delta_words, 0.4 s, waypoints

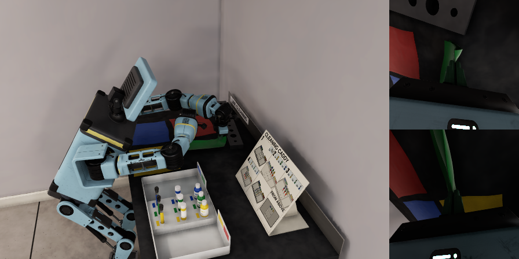R -58 1117 1688, -5 95 30, 16 31 -94, 2. L 123 1118 1718, -5 96 28, 15 29 -94, 2. Base. Camera 1216, -1 53 85, 100 2 0

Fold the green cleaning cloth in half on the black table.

R right 5 down 28 near 32 tipnear 1 open 1 L right 5 down 27 near 32 tipnear 1 open 1 B500500500
